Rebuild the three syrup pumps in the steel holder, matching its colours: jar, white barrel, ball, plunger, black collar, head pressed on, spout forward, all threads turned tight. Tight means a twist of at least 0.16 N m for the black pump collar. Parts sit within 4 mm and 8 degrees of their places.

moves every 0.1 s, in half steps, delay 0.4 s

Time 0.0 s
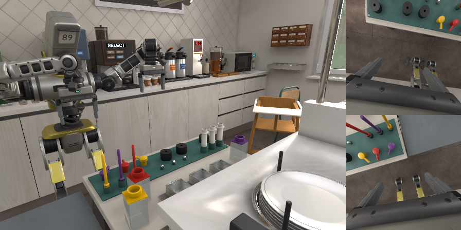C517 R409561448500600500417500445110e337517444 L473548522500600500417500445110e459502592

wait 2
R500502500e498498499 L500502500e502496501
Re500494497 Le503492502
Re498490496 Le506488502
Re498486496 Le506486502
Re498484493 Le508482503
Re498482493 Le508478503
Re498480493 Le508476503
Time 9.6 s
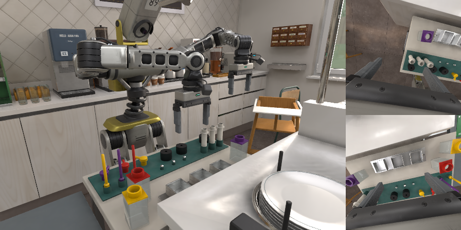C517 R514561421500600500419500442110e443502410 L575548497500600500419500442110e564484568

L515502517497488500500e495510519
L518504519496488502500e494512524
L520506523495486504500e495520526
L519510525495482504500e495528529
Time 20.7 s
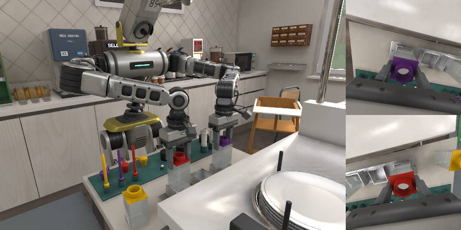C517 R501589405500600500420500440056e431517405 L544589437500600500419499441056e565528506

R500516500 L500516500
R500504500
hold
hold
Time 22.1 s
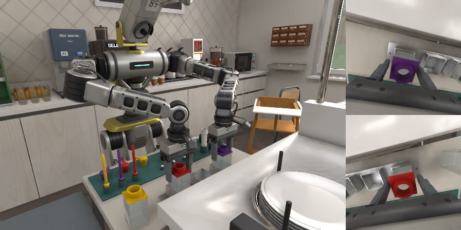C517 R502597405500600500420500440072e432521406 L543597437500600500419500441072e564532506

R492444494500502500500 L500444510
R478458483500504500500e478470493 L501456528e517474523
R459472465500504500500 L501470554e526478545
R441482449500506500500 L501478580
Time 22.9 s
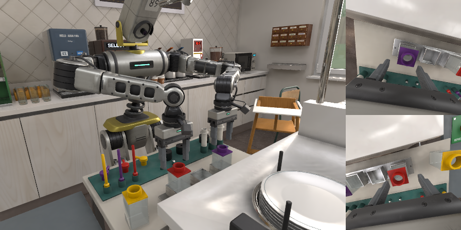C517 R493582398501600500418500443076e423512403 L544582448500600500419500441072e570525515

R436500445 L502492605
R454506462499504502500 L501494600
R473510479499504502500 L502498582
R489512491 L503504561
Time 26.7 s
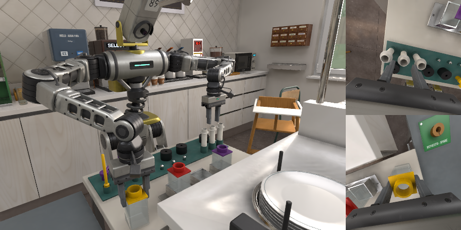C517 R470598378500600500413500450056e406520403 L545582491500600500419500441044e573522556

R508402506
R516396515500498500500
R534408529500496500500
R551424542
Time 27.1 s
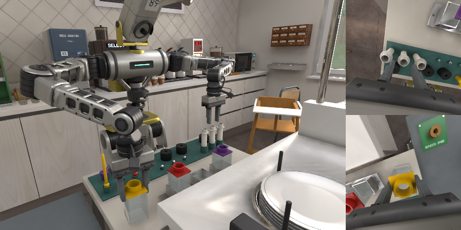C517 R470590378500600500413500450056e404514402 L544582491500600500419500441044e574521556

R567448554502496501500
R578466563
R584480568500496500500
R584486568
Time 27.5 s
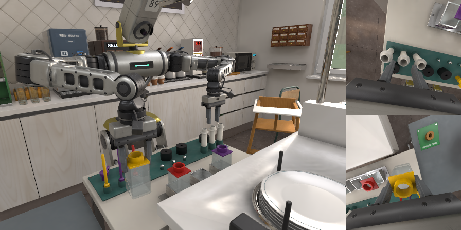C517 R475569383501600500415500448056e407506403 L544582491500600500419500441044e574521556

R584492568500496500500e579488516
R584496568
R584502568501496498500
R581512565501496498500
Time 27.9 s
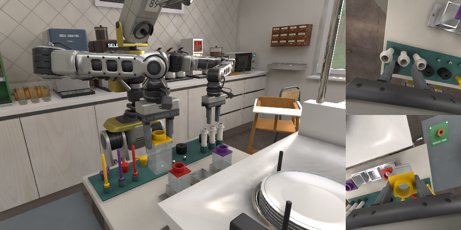C517 R492562397500600500416500446056e423504404 L545582491500600500419500441044e574521556

R573528559
R562546551498498499500
R541566535498496499500
R524576518500494500500
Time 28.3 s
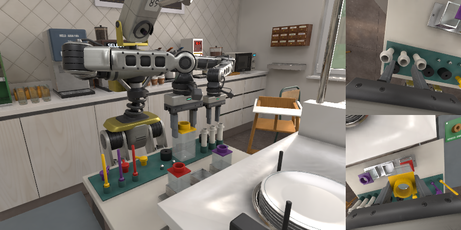C517 R510562411500600500417500444056e441503409 L545582491500600500419500441044e574520556

R508568506
R502550501
R500530500
R500516500
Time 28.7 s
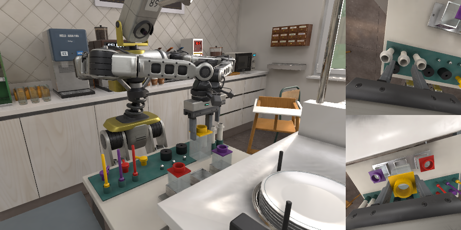C517 R522575421500600500419500441056e451511414 L545582491500600500419500441044e574520556

R500508500500498500500
R500504500
R500502500
hold
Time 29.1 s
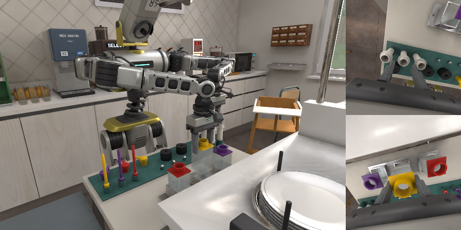C517 R523583421500600500419500441056e452515415 L545582491500600500419500441044e574520556

hold
hold
R500508500 L498516499
R501518498 L498532499
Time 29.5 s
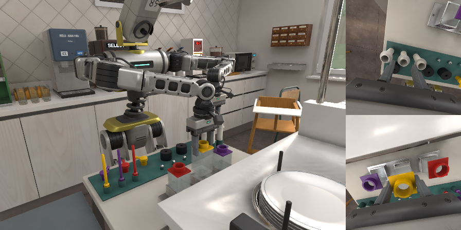C517 R523584421500600500420500440056e452515415 L545582491500600500419500441044e574520556

R501524498 L498536499
R500524500 L498530499500500500488
R500532500 L500518500
R500538500 L500506500500500500489
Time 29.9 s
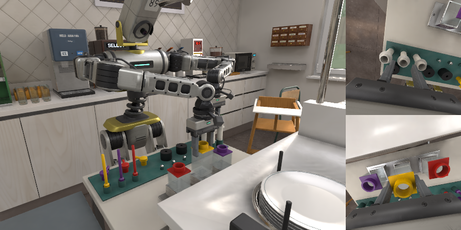C517 R523586421500600500420500440056e452516415 L544585490500600500419500441044e574521556

R500536500
R500528500
R498516499
hold
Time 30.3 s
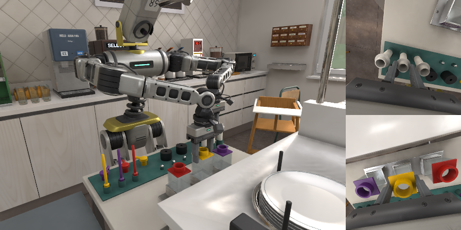C517 R523594421500600500420500440056e453520416 L544589490500600500419500441024e573523555

R500502500
R500502500500500500500
hold
hold
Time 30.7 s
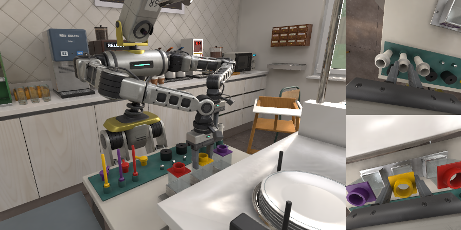C517 R523597421500600500420500440056e453522416 L544589490500600500419500441024e573523555

R500502500500500500516 L500486500
L500470500
L501450498
R500498500 L503436492
R500486500 L506432472
R500472500 L513436447500500500500
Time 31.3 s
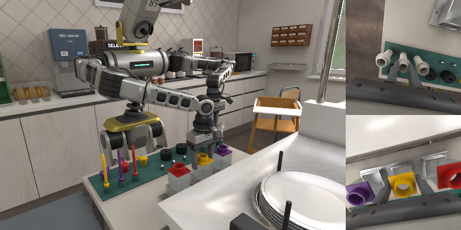C517 R523597421500600500420500440072e453522416 L544586490500600500419500441024e574522555

R501456498 L519444424
R499448502 L517454409
R491458511 L512460403
R479478524 L507464399
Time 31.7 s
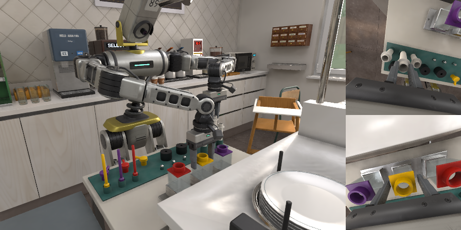C517 R523594421500600500420500440072e453521416 L546572484500600500419500441024e575519550

R465500541e477484484 L498466398
R451514556500500500460 L490466399e479478403
R438526563500500500460 L482470405
R428532563500500500476 L479474413
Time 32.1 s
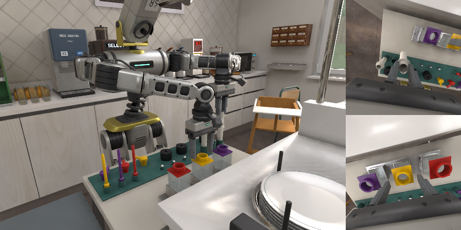C517 R521586424500600500420500440072e451516414 L549563464500600501419500441024e574517530

R420536557 L482486432
R416536549 L486494453
R417536539 L493504477
R421534530 L498510493
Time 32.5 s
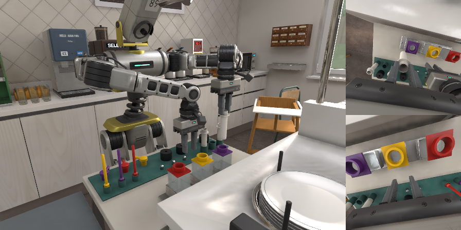C517 R508590436501600499420500440031e444515410 L545556443500600501419500441024e568513510

R440528519502502501500 L500510500
R461524511 L502506501
R482520504 L502504501
R494514501 L502504501
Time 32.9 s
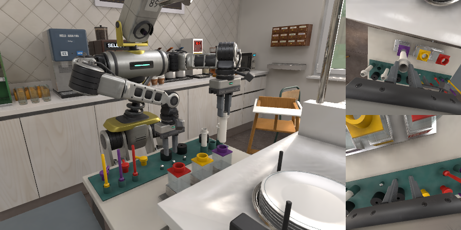C517 R489599446501600500420500440030e435517406 L543557437500600500419500441024e565513505

R498508499
R500506500
hold
R500502500
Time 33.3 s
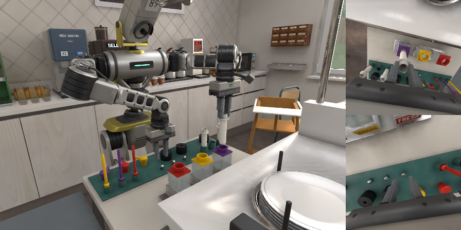C517 R485602446500600500419500441030e432520406 L543558437500600500419500441024e566513505

hold
hold
hold
R500510500 L498508499
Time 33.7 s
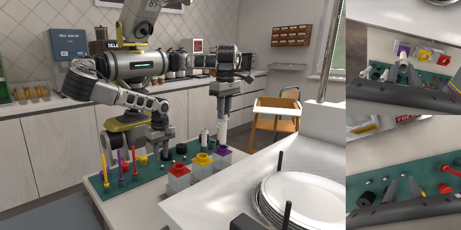C517 R485603446500600500419500441030e432520406 L544558437500600500419500441024e566513505

R500522500 L498518499
R500534500 L498522499
R500538500 L500524500
R500534500500498500500 L500534500
R500522500498498499490 L500546500
R500512500 L500560500
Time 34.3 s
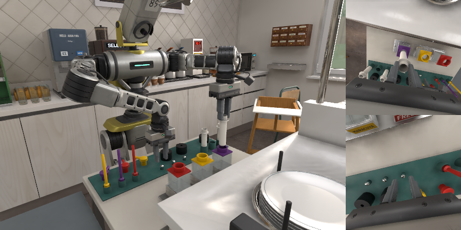C517 R485606446500600500419500441030e433523406 L543560437500600500419500441024e566515505

R500504500500500500480 L499572502e499528502
L500572500e499526504
L502564501
L502548501
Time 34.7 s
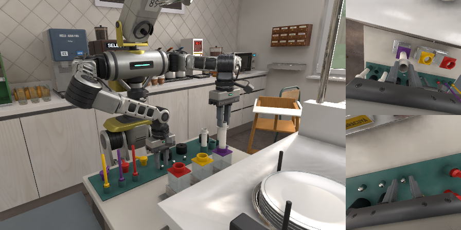C517 R485613446500600500420500440030e434526407 L543568437500600500419500441024e566520505

L500532500
R500498500500500500497 L500516500
hold
hold
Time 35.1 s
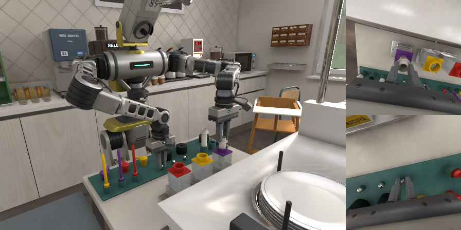C517 R485613446500600500420500440013e434526407 L543584437500600500419500441024e565525506

hold
L500500500500500500516
hold
hold
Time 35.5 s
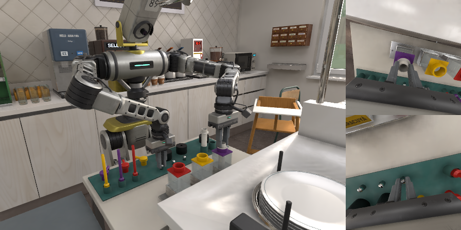C517 R485613446500600500420500440013e434526407 L543586437500600500419500441024e565526506

hold
hold
hold
R500494500 L500494500
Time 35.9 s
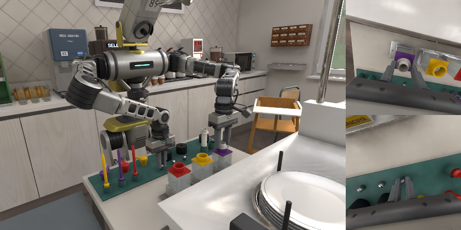C517 R485613446500600500420500440013e434526407 L543586437500600500419500441040e565526506

R500480500 L500480500
R511462499 L502470507500500500503
R529446495 L504470524
R552438492 L510476546
R573438488 L514484569
R585442488 L517490589
R592448486 L518494600e529490593
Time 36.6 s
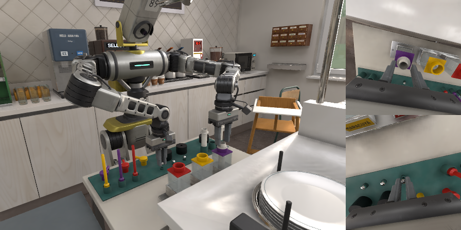C517 R487607446500600500420500440013e434522407 L544582438500600500419500441040e566524508

R595452485 L519496606e523490601
R595454485 L517498605e516490606
R595456485 L519500603
R593458484 L520500604
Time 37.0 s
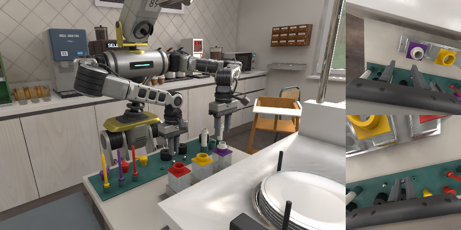C517 R503594443500600500420500440013e444516410 L547578454500600500419500441043e573522525

R591458484 L520500602
R587462486 L518502595502498501500
R574472486 L514504579
R557484489 L511508557
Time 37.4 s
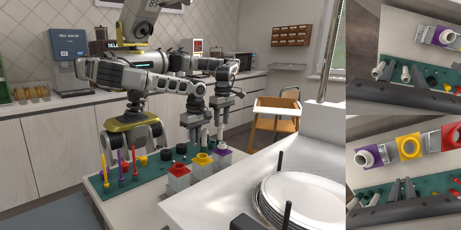C517 R526583440500600500420500440013e458514419 L551578480500600500419500441043e575520548

R535496491 L507510533
R515506494 L503512515
R502510497 L500510503
R500508497 L501508498
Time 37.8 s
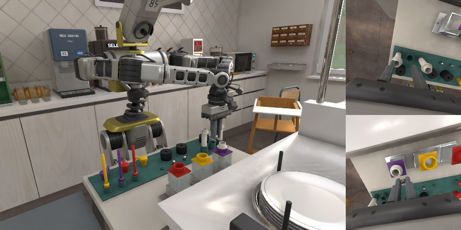C517 R540577437500600500420500440013e470514432 L555578496500600500420500440043e571518567

R501504498 L501506498
R500504500 L500504500
hold
hold
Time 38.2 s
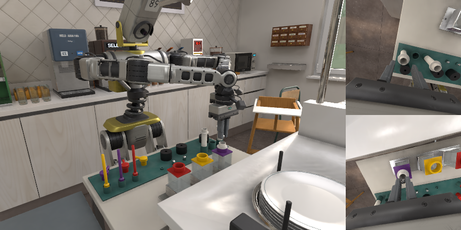C517 R543578437500600500420500440013e472515434 L555581499500600500420500440043e570518569

hold
R502506501 L500518500
R502514504 L501534498
R501518506 L501538498
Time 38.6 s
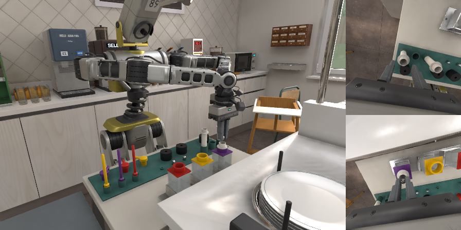C517 R543578437500600500420500440013e472515434 L555581499500600500420500440043e570518569

R500516503 L501530498
R500510500 L500516500
hold
hold
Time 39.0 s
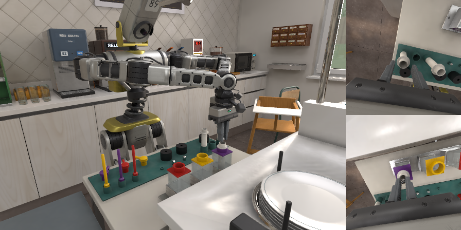C517 R544581437500600500420500440013e472517435 L555587499500600500420500440043e570520568

L500500500500500500488
hold
hold
hold
hold
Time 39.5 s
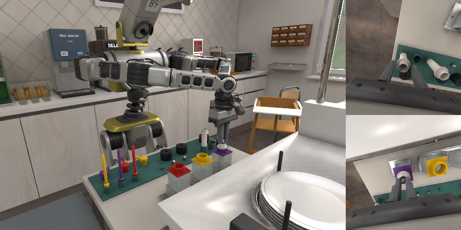C517 R544582437500600500420500440013e472517435 L555589499500600500420500440043e570520568

hold
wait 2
L500500500500500500489
hold
hold
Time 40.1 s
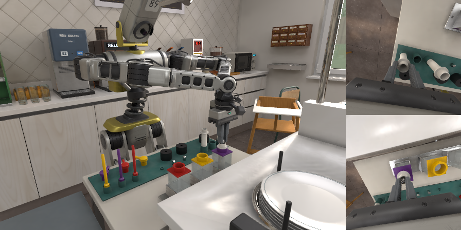C517 R544582437500600500420500440013e472517435 L555589498500600500420500440031e570520568

hold
L500500500500500500496
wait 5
R500500500500500500512 L500488500
L500472500
L498450499
R499498502500500500505 L499434494
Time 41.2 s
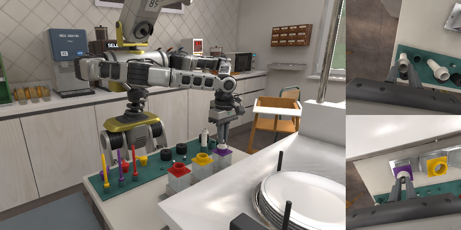C517 R544582437500600500420500440013e472517435 L555589498500600500420500440024e570520568

R493490499 L492428478
R484480498 L485432458e518484451
R461478492 L475444435e523490422
R433478486 L467456419e521496398
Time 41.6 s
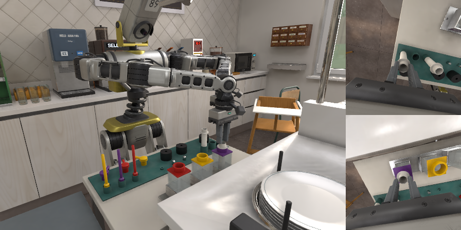C517 R543582437500600500420500440030e472517435 L555577498500600500420500440024e570518568

R411482481 L460466411e516498391
R399486480 L460472408498500499500e508494392
R394490481 L460480408
R394492481 L458484407
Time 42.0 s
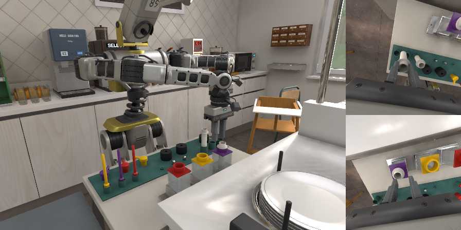C517 R533577435500600500420500440030e464513425 L549566483500600501420500440024e574516553

R392492479 L453486408
R392492479 L450486408
R391492481e398482469 L449488410
R391494481 L450490411e461488409
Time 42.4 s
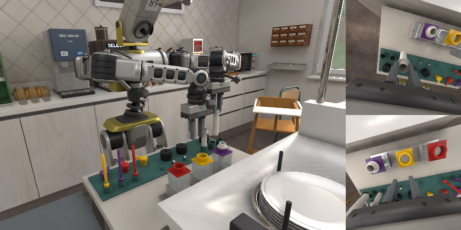C517 R513575432501600500420500440030e445509411 L541562465500600500420500440024e574515529

R392494479 L449490412
R392494479 L446488413
R391494481 L442490415
R394494481 L441488416
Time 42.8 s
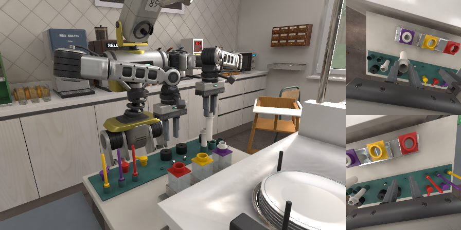C517 R490573428501600500420500440030e423505404 L530559446500600501420500440024e567514507

R398496482502502501500 L440488418
R407498483 L440490418
R429502488 L442494422
R451506492 L446496430e414482448
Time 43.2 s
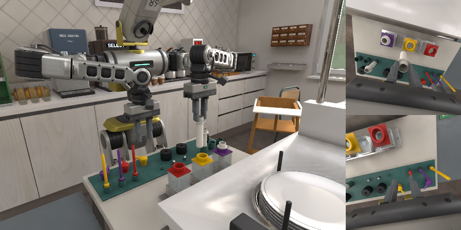C517 R464572423501600500420501440030e398505404 L516556425500600501420501440024e553512489

R475510496 L459498445e430488466
R493510499 L473502464e448496475
R502508501 L486508482
R503506500 L498510493
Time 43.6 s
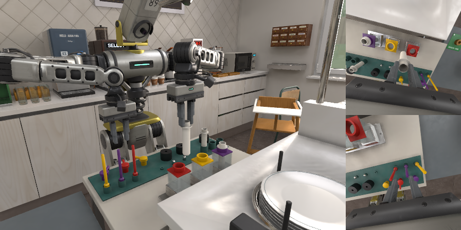C517 R450573421501600500419501441030e380508409 L504555409500600501420501440024e535509475

R501504498 L501508498
L500506500
L500504500
hold
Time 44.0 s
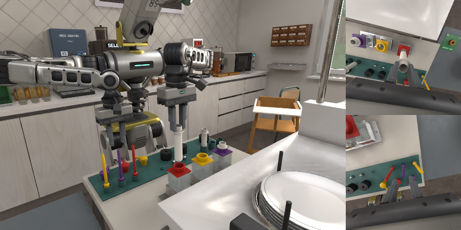C517 R450574421500600500419500441030e379509409 L501557406500600500420500440024e528509472

hold
hold
R498516499 L502510501
R498536499 L503518500
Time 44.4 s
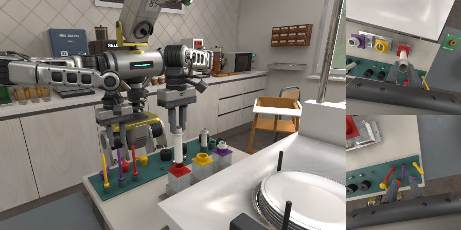C517 R450574421500600500419500441030e379509409 L501557405500600500420500440024e528510472

R499554502500498500500e511512496 L503522500
R500560500 L500524500
R500550500 L499534502
R500534500500500500486 L500546500
R500516500 L501560498
